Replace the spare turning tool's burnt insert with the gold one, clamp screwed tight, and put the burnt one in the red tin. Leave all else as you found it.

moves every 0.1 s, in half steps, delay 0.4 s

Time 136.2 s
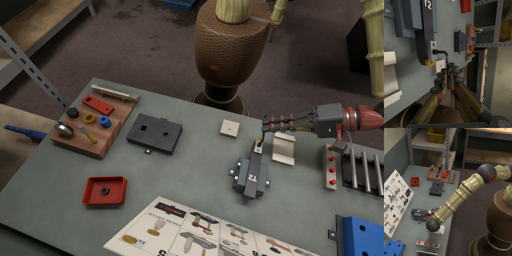C559 R555628326415549519453413513005e582532393

R508456501460538497500
R514464501444554497500
R520476498438566497500
R522484496438572499500
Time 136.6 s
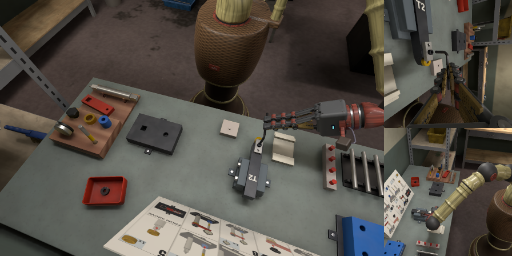C559 R556624326416550521453414519005e581531393

R522492498440576501500
R520496498444580503500
R520500500448582504500
R518504501450584506500
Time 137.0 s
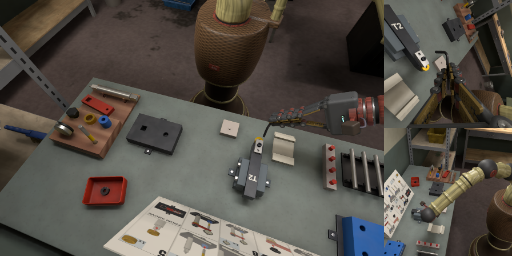C559 R559618325428562531473434570005e577528393

R514506501454586508500
R512508501458588507500
R510510501462590507500
R508512501465592509500
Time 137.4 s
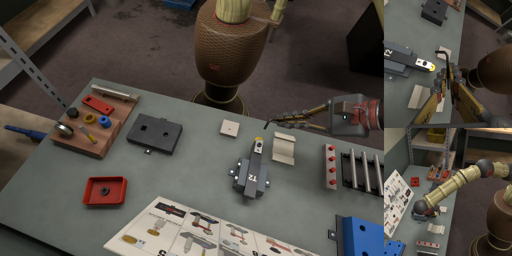C559 R564619324446573541521465591005e572530391

R506510501469594511500
R506510503473596512500
R506512503477596512500
R504512504481596512500
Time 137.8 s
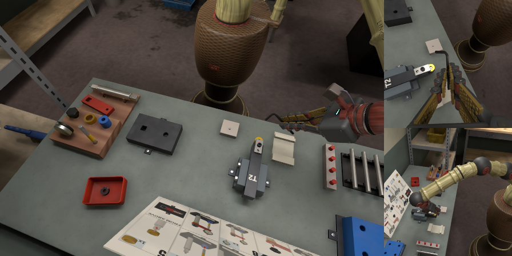C559 R566621323469583547574490567005e566529389

R506510501485596511500
R504510502487598511500
R504510502491598511500
R502508502493598511500
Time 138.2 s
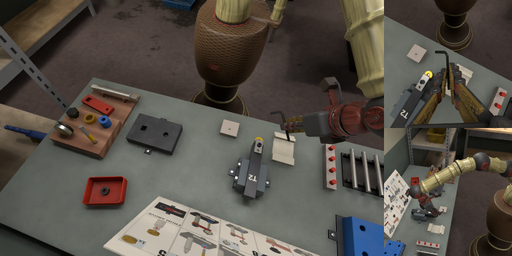C559 R568624323492589545600505508005e558525390

R502510502499598510500
R502510502501598508500
R502510502505598508500
R500510502507598507500
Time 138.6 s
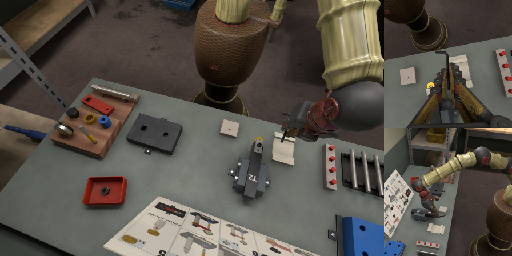C559 R568627323513592537582511444005e551520394

R500510502510598505500
R500512502512598505500
R500510500514598503500
R500512500516596501500
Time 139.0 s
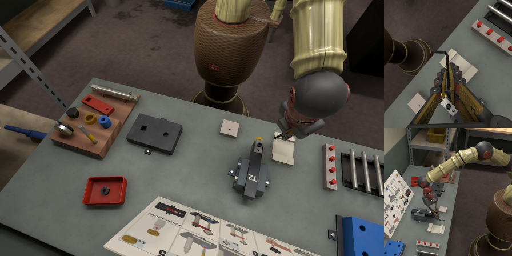C559 R569630323528592527536516408005e547516397

R500512502518596499500
R500512502520596498500
R500514502522596496500
R500514502523596492500
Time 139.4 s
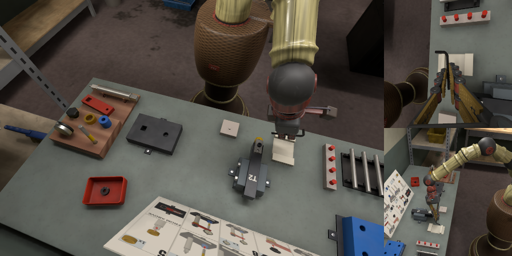C559 R569633322540591510463526411005e543510403

R498518502525594490500
R498522502525592488500
R498528500523588488500
R498532502521578488500
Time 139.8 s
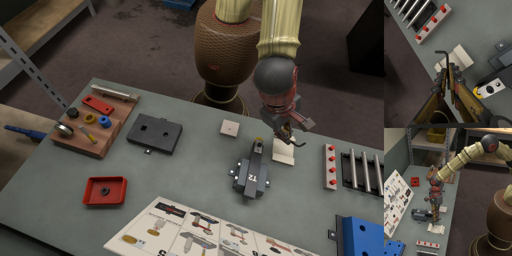C559 R570637322545589495418538457005e541507407

R498532502513548493500
R498532504506520498500
R500528502
R500524502
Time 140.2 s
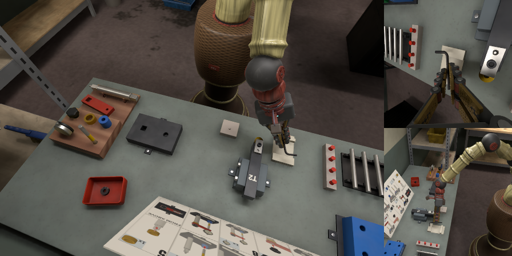C559 R570643322545587482414548517005e541507408

R500512502
hold
R498498504
hold
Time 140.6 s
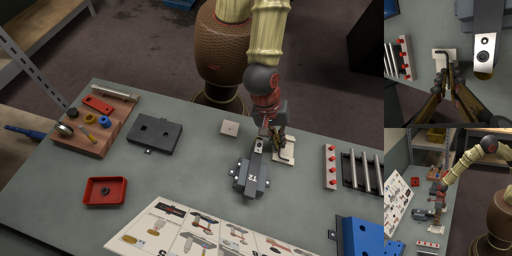C559 R570649321545587481417549526005e541510405

hold
hold
R498496502500500500512
hold
